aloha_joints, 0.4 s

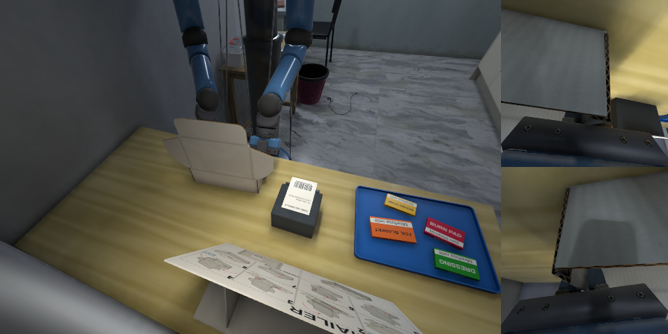R joints -40 5 77 -28 -53 38, 501 34 38, 62 4 -79, -20 97 -11, 16. L joints 3 -17 97 -7 -43 11, 452 255 33, 60 12 -79, -19 98 0, 13. Torso joints 831. Base. Camera 897 492 635, -57 -35 -75, -45 89 -7
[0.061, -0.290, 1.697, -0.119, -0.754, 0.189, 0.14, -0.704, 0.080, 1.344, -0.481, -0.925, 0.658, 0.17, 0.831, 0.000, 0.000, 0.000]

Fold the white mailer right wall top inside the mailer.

[0.061, -0.282, 1.662, -0.117, -0.725, 0.192, 0.09, -0.694, 0.089, 1.270, -0.498, -0.861, 0.690, 0.15, 0.830, 0.000, 0.000, 0.000]
